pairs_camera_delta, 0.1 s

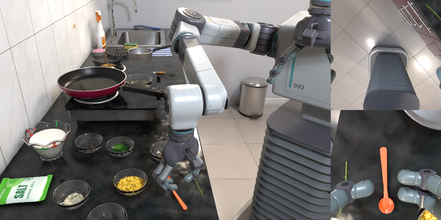R 36 191 719, 0 89 46, -89 21 -40, 26, tips 0 -22 130, 12 21 130, -12 21 130. L 299 -51 598, 0 88 47, -72 -32 61, 126, tips 0 75 145, 12 -74 147, -12 -74 147. Camera 563, 1 -89 -46

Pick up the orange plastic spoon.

R: position x=+0 y=+3 z=+2 grip=-1 thumb thumb_x=+0 thumb_y=+0 thumb_z=+0 index index_x=+0 index_y=+0 index_z=+0 middle middle_x=+0 middle_y=+0 middle_z=+0 | L: position x=+0 y=+0 z=+0 rotation rx=+0.0 ry=+0.0 rz=+0.0
